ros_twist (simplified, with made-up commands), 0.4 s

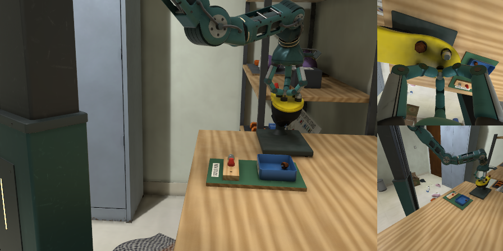R 622 -106 998, 0 0 -100, -91 -41 0, 12, tips 0 -14 135, 12 7 136, -12 7 136. Base. Camera -434 -690 1207, 71 66 -25, 68 -73 1

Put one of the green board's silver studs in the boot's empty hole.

twist: {linear: {x: 0.000, y: 0.000, z: -0.013}, angular: {x: 0.00, y: 0.00, z: -0.46}}
gripper: {position: 0.000}
thumb: {thumb_x: 0.000, thumb_y: 0.000, thumb_z: 0.000}
index: {index_x: 0.000, index_y: 0.000, index_z: 0.003}
middle: {middle_x: -0.002, middle_y: 0.000, middle_z: -0.002}
cmd_vel: {linear: {x: 0.000, y: 0.000}, angular: {z: 0.000}}
